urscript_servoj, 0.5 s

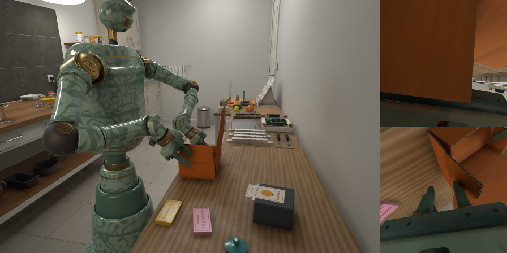R joints 33 56 -60 127 43 -62 94, 425 -164 114, 55 37 -75, -2 90 43, 39. L joints 70 26 -115 105 31 -88 139, 473 102 36, 72 0 -69, -2 100 -3, 2. Torso joints 362. Base. Camera 651 -996 500, -24 93 -28, 97 24 -3
servoj([0.5786, 0.9761, -1.0489, 2.2216, 0.7532, -1.0877, 1.6478]) # right
rq_move(163) # right
servoj([1.2153, 0.4542, -2.0153, 1.8281, 0.5471, -1.5363, 2.4297]) # left
rq_move(250) # left
set_torso([0.362])
set_base([0.000, 0.000, 0.0000])

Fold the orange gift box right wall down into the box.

servoj([0.6625, 0.8392, -1.0564, 1.9778, 0.9666, -0.8650, 1.4301]) # right
servoj([1.2043, 0.4444, -2.0290, 1.7940, 0.5337, -1.5103, 2.4236]) # left
rq_move(253) # left
set_base([0.000, 0.000, -0.0001])
